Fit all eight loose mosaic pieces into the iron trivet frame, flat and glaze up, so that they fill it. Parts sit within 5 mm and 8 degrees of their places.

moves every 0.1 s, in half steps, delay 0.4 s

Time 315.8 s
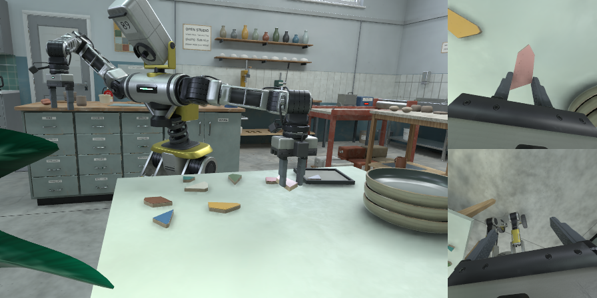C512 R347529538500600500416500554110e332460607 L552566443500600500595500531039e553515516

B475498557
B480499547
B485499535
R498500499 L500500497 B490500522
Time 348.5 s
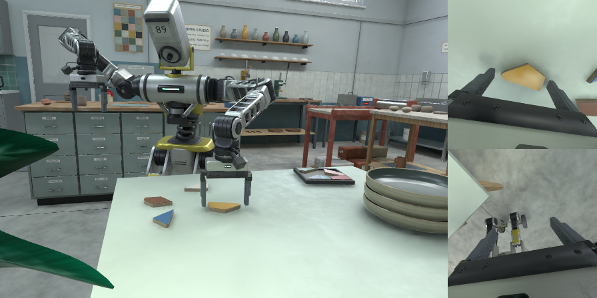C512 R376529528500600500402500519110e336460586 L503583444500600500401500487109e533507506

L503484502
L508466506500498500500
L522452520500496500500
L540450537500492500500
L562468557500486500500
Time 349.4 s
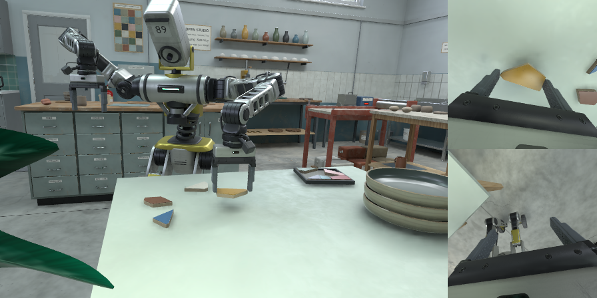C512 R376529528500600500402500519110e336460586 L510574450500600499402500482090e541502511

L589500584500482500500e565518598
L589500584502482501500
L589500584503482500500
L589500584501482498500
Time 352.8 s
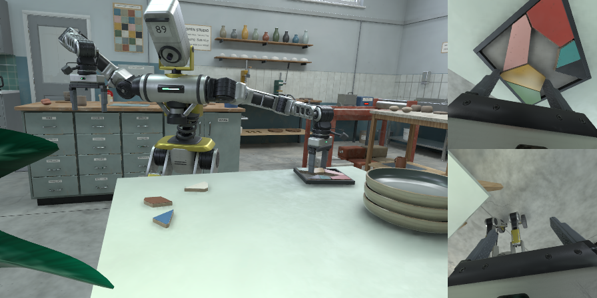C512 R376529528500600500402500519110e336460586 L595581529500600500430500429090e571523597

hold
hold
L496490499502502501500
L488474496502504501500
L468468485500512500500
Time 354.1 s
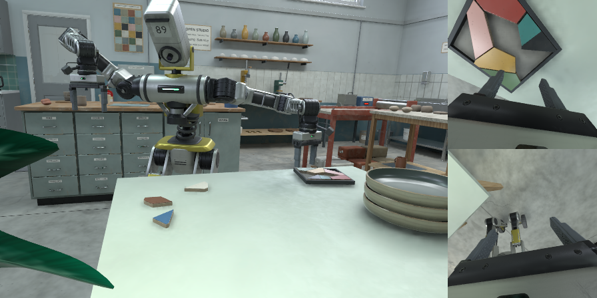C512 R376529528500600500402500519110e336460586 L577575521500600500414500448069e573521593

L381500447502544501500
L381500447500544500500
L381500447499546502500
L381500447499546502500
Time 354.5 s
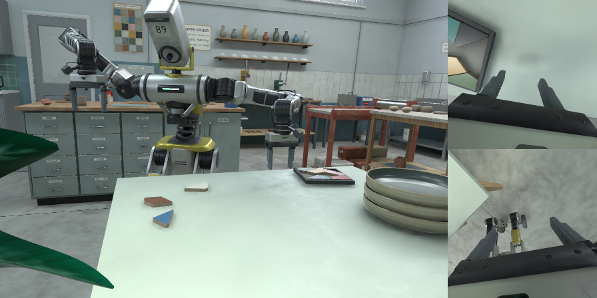C512 R376529528500600500402500519110e336459586 L551575510501600500402501480069e576516577

L383500445499544502500
L381500444499544502500e425462382
L380500445500544503500e415470392
L390500448499542502500e416482410
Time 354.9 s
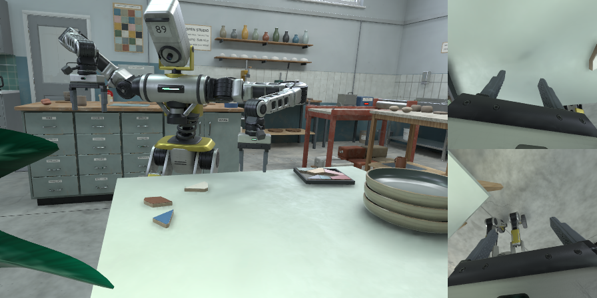C512 R376529528500600500402500519110e336459586 L525575498501600500401501514069e573506550

L407506457499536502500e421492429
L432514466499526502500
L461520479499514502500
L480518489499506502500
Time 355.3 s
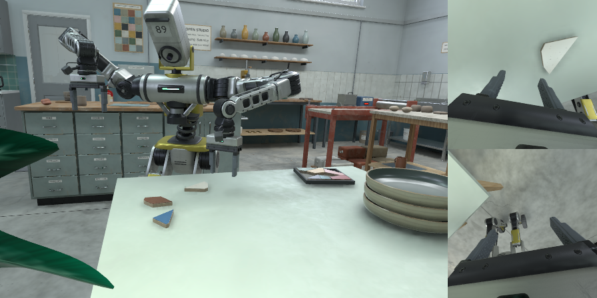C512 R376529528500600500402500519110e336460586 L499575487501600500411500546069e557499524

hold
hold
L501500498
hold
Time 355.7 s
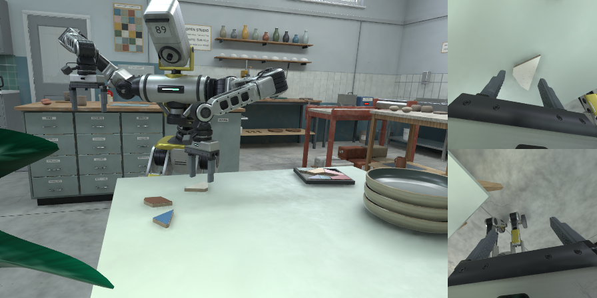C512 R376529528500600500402500519110e336460586 L484578480500600500423500563069e543498512

L501504498
L500510500
L502518501
L500520500
L500518500
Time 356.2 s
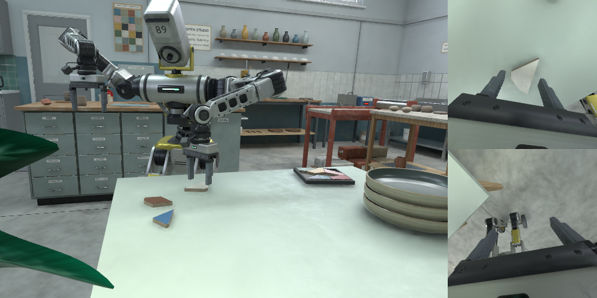C512 R376529528500600500402500519110e336460586 L483579479500600500423500564069e542499512

L500512500
L500506500500500500473
hold
hold
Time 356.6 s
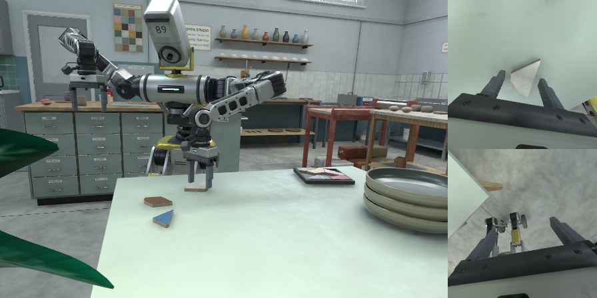C512 R376529528500600500402500519110e336460586 L483582480500600500423500564069e542501511

hold
L503488500
L507470501
L522456507500496500500
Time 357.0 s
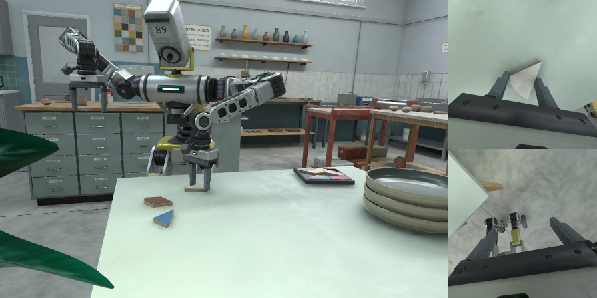C512 R376529528500600500402500519110e336460586 L483584480500600500423500564050e542501511

L546450516500490500500
L576460527500484500500
L602482535500478500500
L617498542503476500500
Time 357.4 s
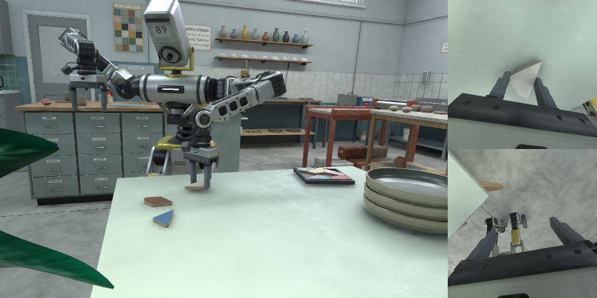C512 R376529528500600500402500519110e336460586 L484581480500600500423500564050e543500512

L622500543503474500500
L622500543501474498500
L624500543501474498500
L624500543500474500500
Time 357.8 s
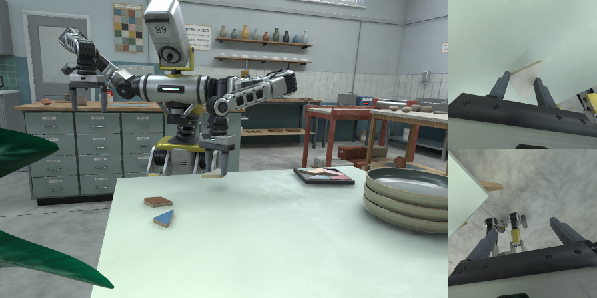C512 R376529528500600500402500519110e336460586 L499573485500600499416500555050e557499524

L624500543500474500500
L624500543501474498500e515544606
L624500543500474497500e503546592
L623500541501474498500e498538583
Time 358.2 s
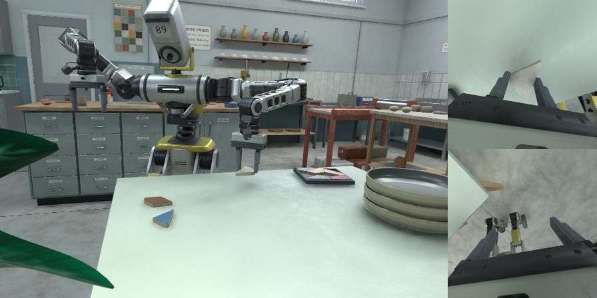C512 R376529528500600500402500519110e336460586 L526573494500600500407500537050e572506549

L624500543501474498500e494528569
L617502539501476498500
L600502531501480498500
L574508523501484498500
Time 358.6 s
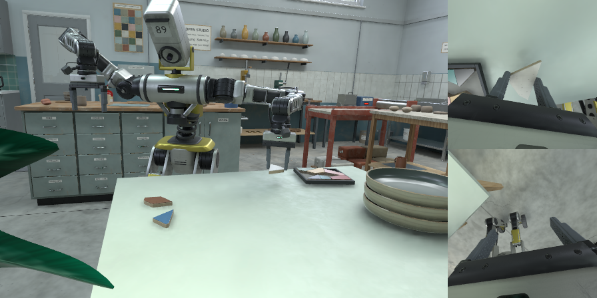C512 R376529528500600500402500519110e336460586 L553573504499600499402500518050e576516572

L544516515500490497500
L521516506
L507508501
L503502500500500500500
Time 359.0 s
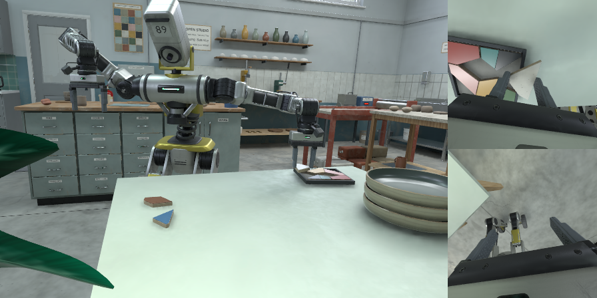C512 R376529528500600500402500519110e336460586 L578574512499600500400499500050e575520584

hold
hold
L498502499
L498504499500498500500
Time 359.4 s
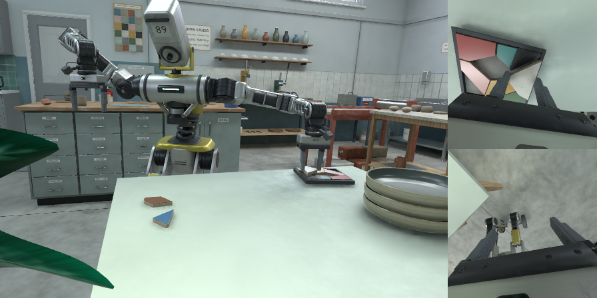C512 R376529528500600500402500519110e336460586 L584576514500600500400500496050e575520586

L500506497
L501508498e498510499
L500510500e499508502
L500510500
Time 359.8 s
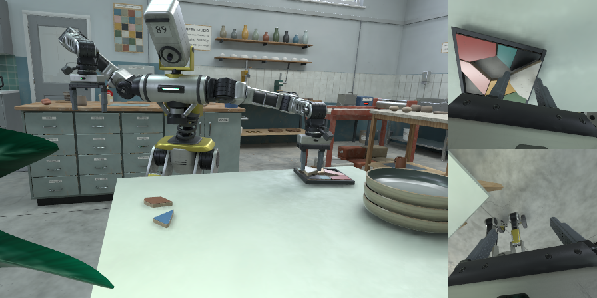C512 R376529528500600500402500519110e336460586 L584577514500600500400500496050e575520586

L499508502
L500506500
hold
hold
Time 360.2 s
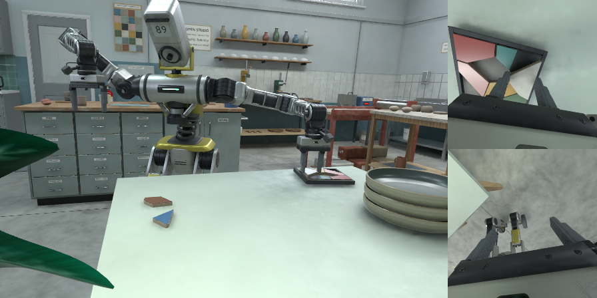C512 R376529528500600500402500519110e336460586 L584579514500600500400500495050e575521586

hold
L500500500500500500510
L500500500500500500506
hold
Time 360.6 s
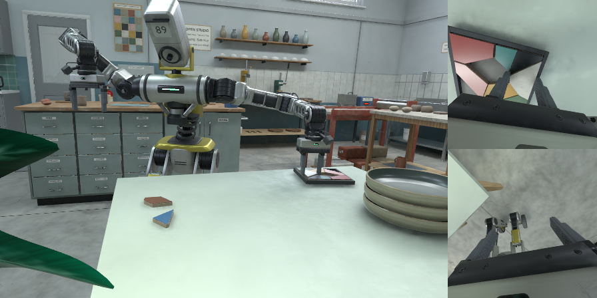C512 R376529528500600500402500519110e336460586 L584580514500600500400500495050e575521585

hold
L496490499500502500500
L489474494500508500500
L473454486500520500500
L450438473500536500500
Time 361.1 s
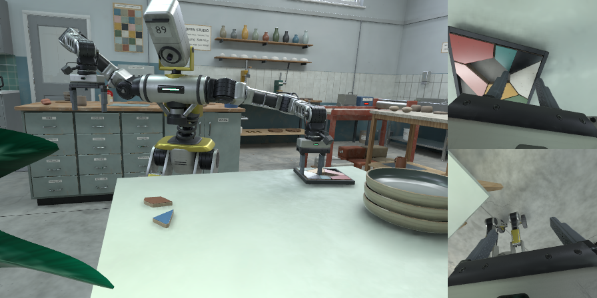C512 R376529528500600500402500519110e336460586 L584580514500600500400500495056e575520585

L426446461500554500500e506490461
L406472451500570500500e506484444
L394492444500578500500e506470431
L390498443502580501500e500466416
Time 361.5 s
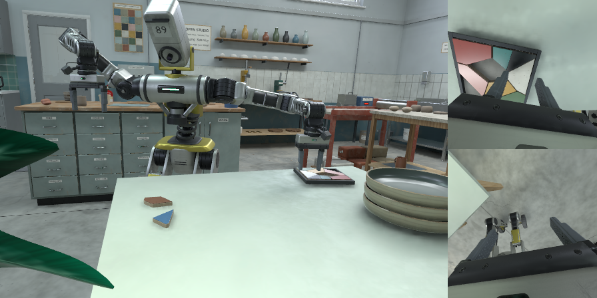C512 R376529528500600500402500519110e336460586 L581574512500600500400500502056e575519585

L390498443502580501500
L391500441499580502500
L390502443499582502500
L391500441500582500500
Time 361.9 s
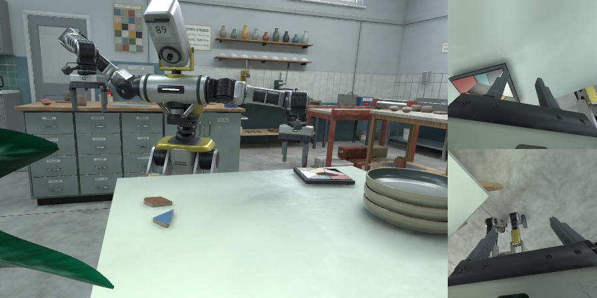C512 R376529528500600500402500519110e336460586 L561567502501600500413501550056e576515573

L391500441500580500500
L390500443500580503500e444464400
L391500441499580502500
L391498441499580502500
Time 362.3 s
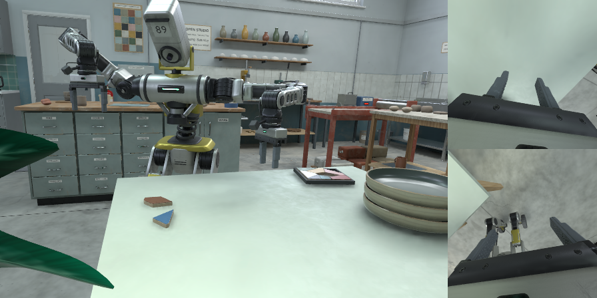C512 R376529528500600500402500519110e336460586 L537567490500600500458500591056e573506552

L390500443499580502500
L391500441499580502500
L391498441499580502500
L391498441500582500500e396496438
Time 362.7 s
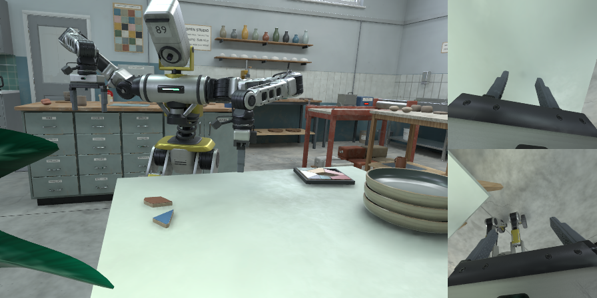C512 R376529528500600500402500519110e336460586 L513567477501600500519500598056e561499529

L391500441500582500500
L391498441497580500500
L401500447499572502500
L420500457499562502500
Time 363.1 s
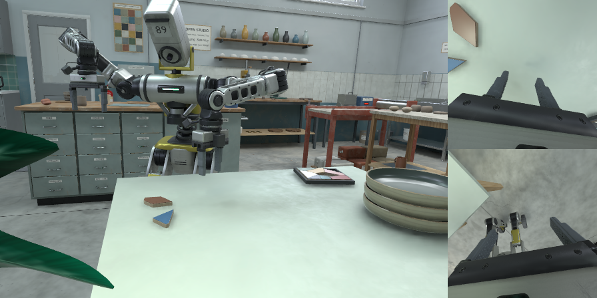C512 R376529528500600500402500519110e336460586 L489567465500600500572500569056e541498511

L444500468497544500500
L468500479498526499500
L487500490500512500500
L497500498
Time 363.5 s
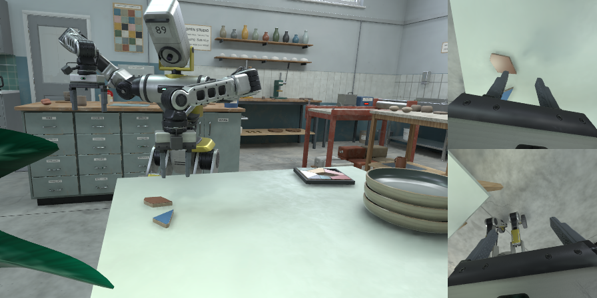C512 R376529528500600500402500519110e336460587 L465567452500600501599500517056e516500501

hold
hold
hold
B504500501
